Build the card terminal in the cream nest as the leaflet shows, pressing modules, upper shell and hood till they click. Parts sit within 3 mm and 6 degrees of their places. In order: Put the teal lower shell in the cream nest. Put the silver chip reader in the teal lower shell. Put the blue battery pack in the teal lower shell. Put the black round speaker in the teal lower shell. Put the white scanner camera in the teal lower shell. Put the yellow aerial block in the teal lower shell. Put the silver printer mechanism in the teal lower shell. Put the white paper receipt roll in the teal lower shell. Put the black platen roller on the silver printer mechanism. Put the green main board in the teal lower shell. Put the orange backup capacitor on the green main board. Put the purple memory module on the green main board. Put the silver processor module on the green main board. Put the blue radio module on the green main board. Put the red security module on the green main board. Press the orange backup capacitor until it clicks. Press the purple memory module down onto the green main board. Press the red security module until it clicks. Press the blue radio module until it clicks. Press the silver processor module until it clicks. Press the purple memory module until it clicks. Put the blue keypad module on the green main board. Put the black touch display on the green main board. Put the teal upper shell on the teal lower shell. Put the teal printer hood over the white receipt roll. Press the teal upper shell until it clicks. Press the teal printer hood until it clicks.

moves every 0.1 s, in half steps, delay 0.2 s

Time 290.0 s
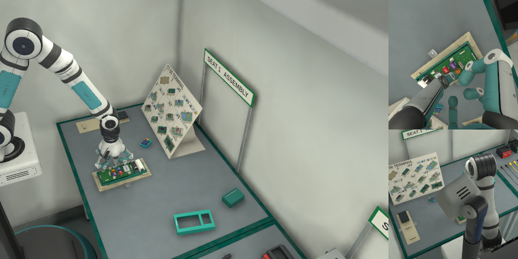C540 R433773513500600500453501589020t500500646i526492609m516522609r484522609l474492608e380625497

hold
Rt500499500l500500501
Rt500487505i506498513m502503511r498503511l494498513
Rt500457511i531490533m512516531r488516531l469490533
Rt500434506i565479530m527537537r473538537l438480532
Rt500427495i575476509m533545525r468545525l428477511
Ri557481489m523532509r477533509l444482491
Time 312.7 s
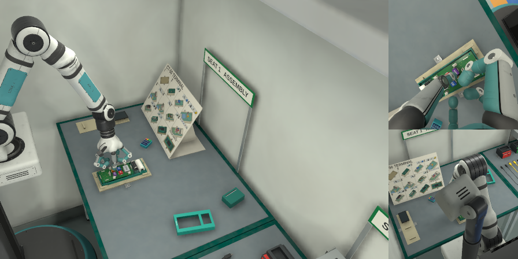C540 R433776513513596475455529585020t500500646i526491608m516522608r484522608l474492608e380627506

R501490496525500511500
R501492496521500511500
R498494498515498508500
R498496498
hold
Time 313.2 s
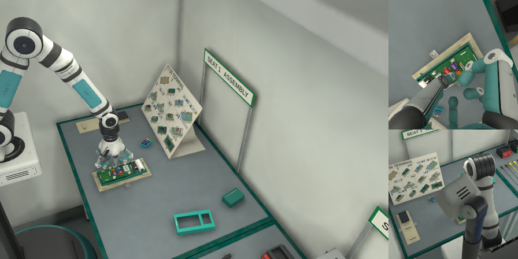C540 R433773513502600496454504589020t500500646i526491608m516522608r484522608l474492608e380625498

R498500498502500500500
hold
hold
R498500500496500497500
R498502500492500497500
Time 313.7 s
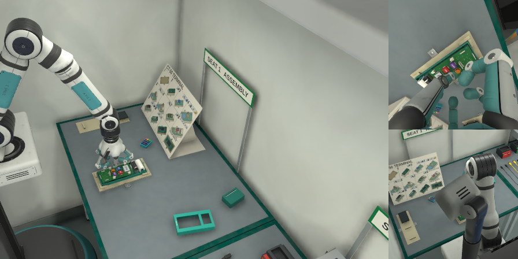C540 R433773513500600500453500588020t500500646i526491608m516522608r484522608l474492608e380625497

R498504500485500494500
R496506499479500489500
R496508501476500487500
R496508501474500486500
R498508502472500484500
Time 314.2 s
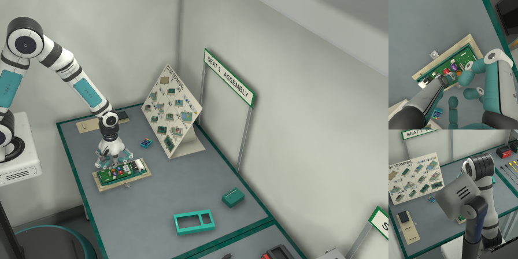C540 R433774513505599490453512588020t500500646i526491608m516522608r484522608l474492608e380625500

R498508502472500484500
R498510502474500484500
R498512502474502486500
R498514500477502489500
R498514500483500490500
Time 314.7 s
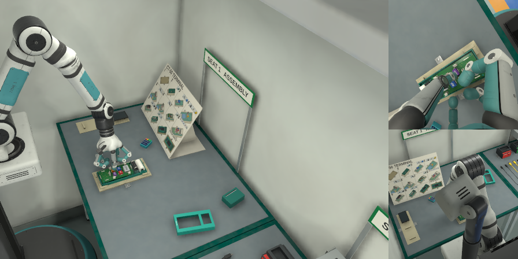C540 R433776514519592465456540581020t500500646i526491608m516522608r484522608l474492608e381629510

R498514500489500492500
R498514498495500495500
hold
hold
hold
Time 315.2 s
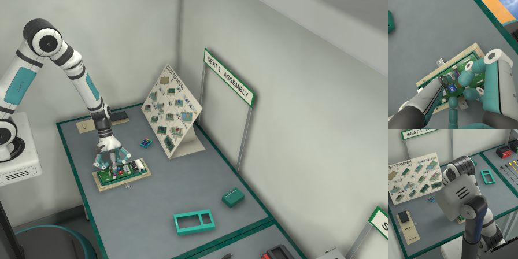C540 R433780514525584452461554574020t500500646i526491608m516522608r484522608l474492608e385634519

R500504500
R500508500
R500508500
R498508498
R499508496
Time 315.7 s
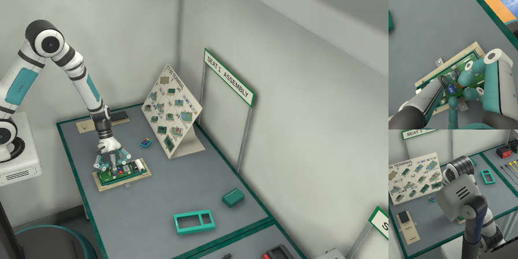C540 R433782514526584452461554574020t500500646i526491608m516522608r484522608l474492608e386635520

R501512496
R501516494
R501520492
R503524492
R503528490
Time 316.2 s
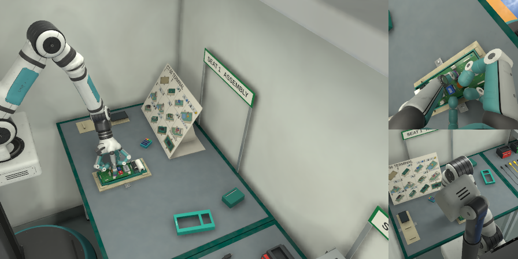C540 R433783514526583452461555574021t500499647i526491608m516522608r484522608l474492608e387636521

R503528490502500502500
Rt500502499
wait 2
R501532492
R501534492
R501538490t500503499
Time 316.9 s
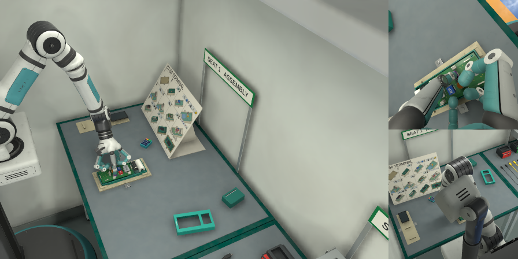C540 R433783514526583451462556573021t500499647i526491608m516522608r484522608l474492608e387637521

R502542488
hold
Rt500504498
R504502499500500500500t500505498
hold
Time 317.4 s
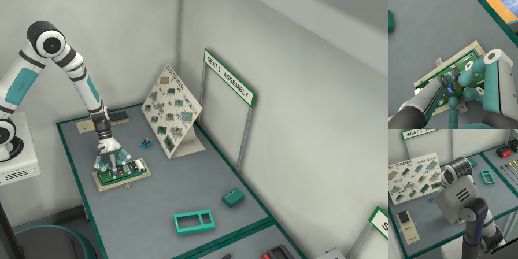C540 R433783514527582450462557573022t500498648i526491608m516522608r484522608l474492608e387637522

Rt500505498
Rt500502499
Rt500500499
R501504496
R501500496t500503498
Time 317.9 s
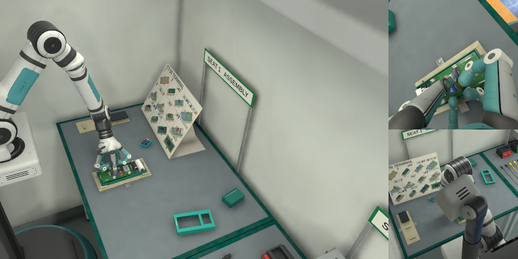C540 R433782515527582450462557573021t500502646i526491608m516522608r484522608l474492608e386637521

R499488496504500503500t500501499
R498470498508500503500
R498466498511500506500t500498501
R499478496517500510500
R501486494522500513500t500498501
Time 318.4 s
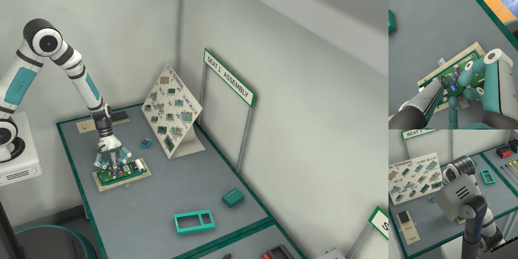C540 R433778515526585453461553575022t500502645i526491608m516522608r484522608l474492608e384634519

R501490494525500511500
R501490496525500511500
R499490496524500513500
R501490496524500513500
R501492494522500513500
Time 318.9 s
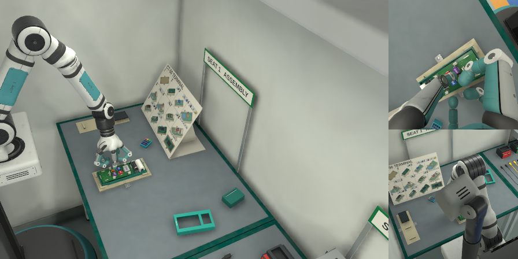C540 R433775514515595472456532584020t500500646i526491608m516522608r484522608l474492608e381628508

R499492494522500513500
R499492496525500511500
R501492496523500511500
R499494496517498508500
R498496498509498505500
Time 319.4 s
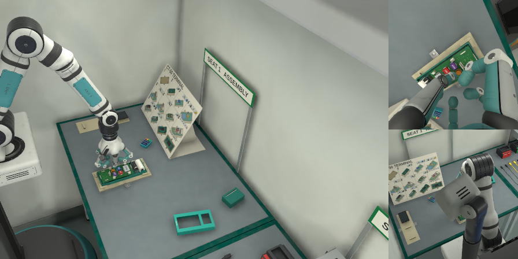C540 R433773514504600494454507588020t500500646i526491608m516522608r484522608l474492608e380625500

R498498498504500503500
hold
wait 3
R498498500
hold
hold
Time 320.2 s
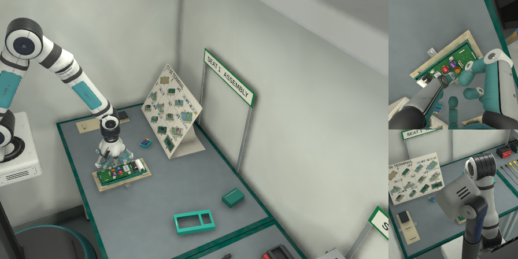C540 R433773514500600500453500588020t500500646i526491608m516522608r484522608l474492608e380625497

hold
R499500496
R499500494
R501498494
hold
hold
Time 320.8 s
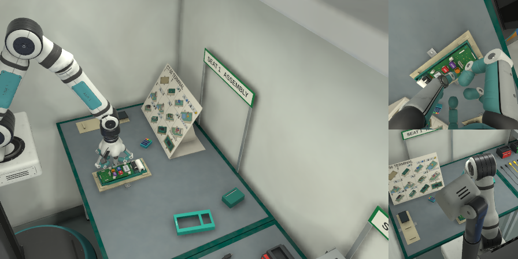C540 R433773514500600500453500588020t500500646i526491608m516522608r484522608l474492608e380625497

hold
Rt500495502i502500505m500501503r500500504l499499505
Rt500473509i516495525m505508521r495507522l484495524
Rt500442509i549484536m519527537r481527537l451484535
Rt500430501i573476521m529540533r471540533l428477522
Rt500442493i569478498m531542516r469542516l434479501
Rt500463491m520527503l461487488
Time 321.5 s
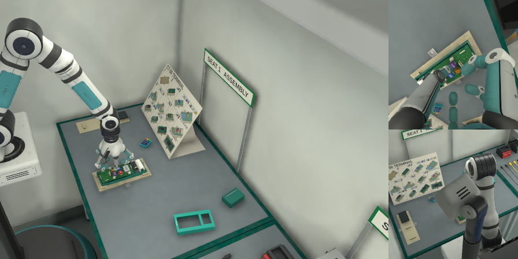C540 R433773514500600500453500588051t500473655i542487634m522530630r478530631l458487633e380625497

Rt500482494i517494489m510514499r490513499l484495490
Ri506498494l491497492
Rr499501500
R498500498t500506500m498497500r503497500
R498502498t500506500i503499497m497495500r503496500
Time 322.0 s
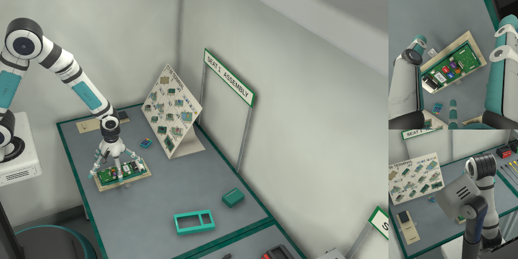C540 R433773514500600500453500588158t500411647i611464631m553573647r447573647l391465633e380625497

R498504498
Rt500503499m498497499r502497499
R498502498m498497499r502497499
R498502498t500502500m497497500r502497500
R498502498t500503500m497496500r503496500
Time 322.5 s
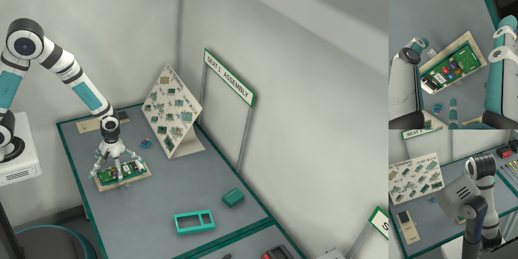C540 R433774514500600500453500588152t500417647i610464632m550568647r450568647l388464629e381625497

R498502498t500503500m497496500r503496500
R498504498t500503500m497496500r503496500
R498504498t500503500m497496500r503496500
R500504498t500503500m497496500r503496500
R500504498t500503500m497496500r503496500
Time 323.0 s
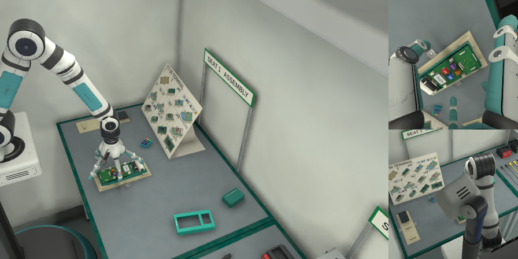C540 R433775513500600500453500588140t500421647i610464632m546563647r454563647l388464629e382626497

R498506498t500503500m497496500r503496500
R498506500t500503500m497496500r503496500
R498504500t500504500m497496500r503496500
R500504498t500504500m497496500r503496500
R500504498t500504500m497496500r503496500
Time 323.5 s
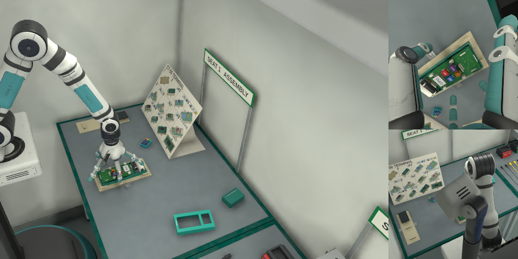C540 R433777513500600500453500588126t500426647i610464632m541556647r459556647l388464629e383627498

R498504498t500504500m497496500r503496500
R498504498t500504500m497496500r503496500
R498504498t500504500m497496500r503496500
R498502498t500504500m497496500r503496500
R498502498t500504500m497496500r503496500
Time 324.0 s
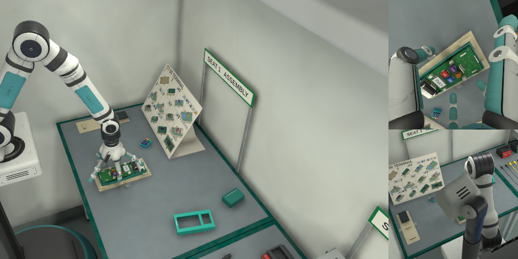C540 R433778513500600500453500588114t500432647i610464632m537551647r463551647l388464629e384627498

Rt500504500m497496500r503496500
Rt500504500m497496500r503496500
R500500498t500504500m497496500r503496500
Rt500505500m497496500r503496500
R498500498t500505500m497496500r503496500
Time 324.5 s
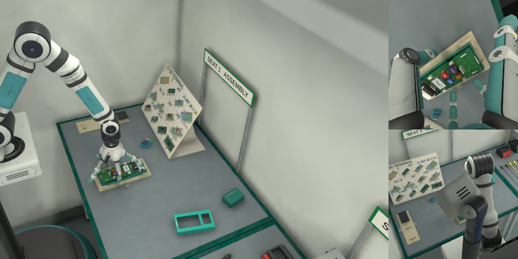C540 R433779513500600500453500588099t500439647i610464632m533545647r467545647l388464629e385628498

R498500500t500505500m497496500r503496500
Rt500505500m497496500r503496500
R498500498t500505500m497496500r503496500
Rt500505500m497496500r503496500
R498500498t500505500m497496500r503496500
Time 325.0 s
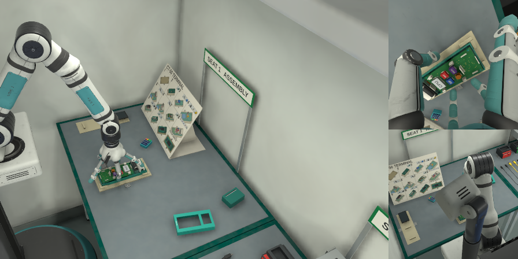C540 R433779514500600500453500588086t500445647i610464632m529540647r471540647l388464629e385628499

Rt500505500m497496500r503496500
R500500498t500505500m497496500r503496500
Rt500505500m497496500r503496500
R498500498t500505500m497496500r503496500
Rt500505500m497496500r503496500
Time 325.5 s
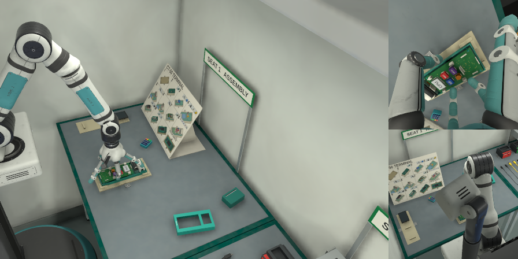C540 R433780513500600500453500588070t500454647i610464632m524533647r476534647l388464629e386628499

Rt500505500m497496500r503496500
Rt500505500m497496500r503496500
Rt500505500m497496500r503496500
Rt500505500m497496500r503496500
Rt500505500m497496500r503496500
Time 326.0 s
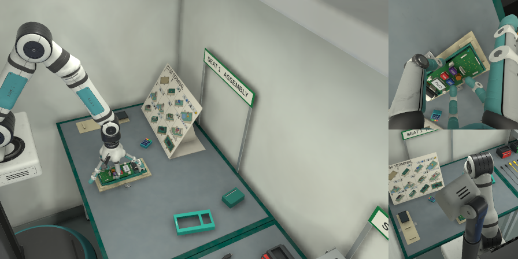C540 R433780513500600500453500588055t500462647i610464631m520528647r480528647l388464629e386628499

Rt500505500m497496500r503496500
Rt500505500m497496500r503496500
Rt500505500m497496500r503496500
Rt500505500m497496500r503496500
Rt500505500m497496500r503496500
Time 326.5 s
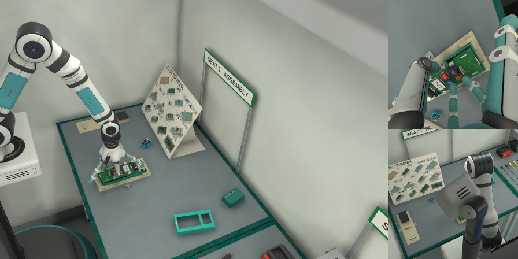C540 R433780513500600500453500588041t500469647i610464631m516522647r484522647l388464629e386628499

Rt500505500m497496500r503496500
Rt500505500m497496500r503496500
Rt500505500m497496500r503495500
Rt500505500m497495500r503495500
Rt500505500m496495500r504495500
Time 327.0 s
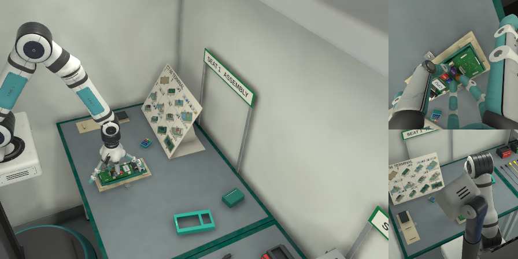C540 R433780513500600500453500588026t500477647i611464631m512516647r488517647l388464629e386628499

Rt500505500m496495500r504495500
Rt500505500m496495499r504495499
Rt500505500m496495499r504495499
Rt500505500m496495499r504495500
Rt500505500m496495502r505495502
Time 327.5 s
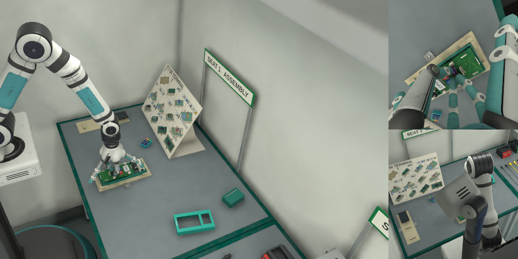C540 R433780513500600500453500588010t500485647i611464631m507510647r493510647l388464629e386628499

R498500500t500505500m495495501r505495501
R498504500t500505500
R500506498t500502499
Rt500511492i501500499m488488492r512488492l501500501
R498500498t500507496i493502506m491492495r509492495l506502505
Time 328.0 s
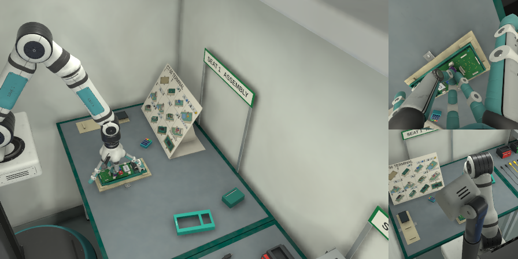C540 R433780514500600500453500588000t500492647i611464631m506505650r494505651l388464629e386629499

Rt500503499m493495497r506495497
Rt500502499i496501503m494496497l506502505
Rl504501503
Ri501500499m494496497r505496497l503501503
Ri503499497l503501503
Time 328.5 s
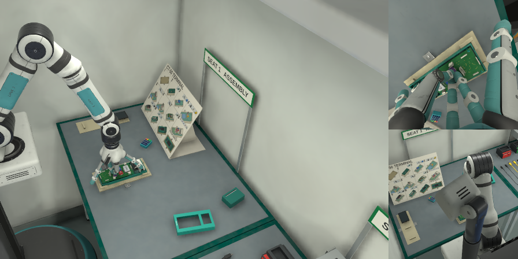C540 R433781513500600500453500588000t500493647i605466636m506504650r494503650l393465633e387629499

Rl503501503
Rm494496497l503501502
hold
Rm495497497
hold
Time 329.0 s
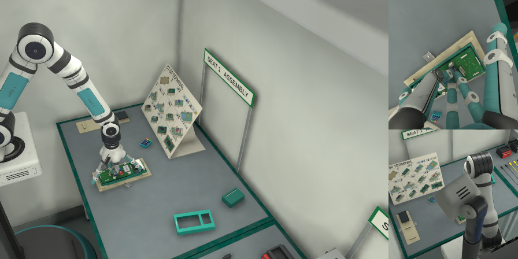C540 R433781513500600500453500588000t500492647i602467639m507503650r494502650l397467638e387629499

R501496496t500503498
Rm495496497
R501498496r504498498
R501498496t500503498
R503502496
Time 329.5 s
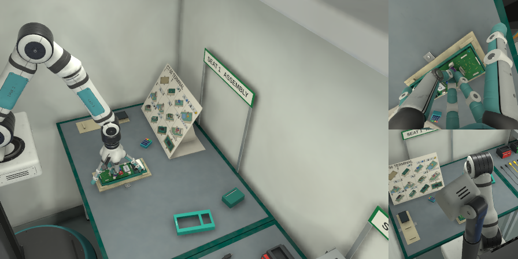C540 R433781513500600500453500588000t500491647i602467639m507504650r495502649l399467638e387629499

R501506496
R500508498t500503498
R500514498r504499499
R501518496t500503498
R501524496t500503498
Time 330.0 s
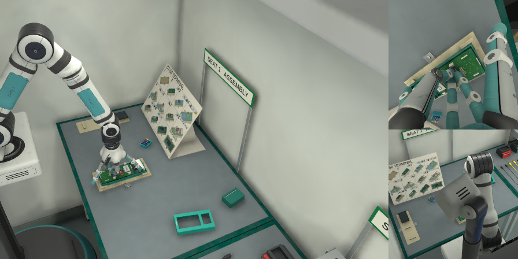C540 R434781513500600500453500588000t500491647i602467639m508504650r495501649l399467638e387629499

R501528494t500518488i505498496m484483487r513486488l499500499
R499530494t500525482m479477481r518480482l501500500
Rt500525481i504499497m477476479r518479481l502501501
Rt500524482i502500499l503501502
Rt500524481m476476478r519478480
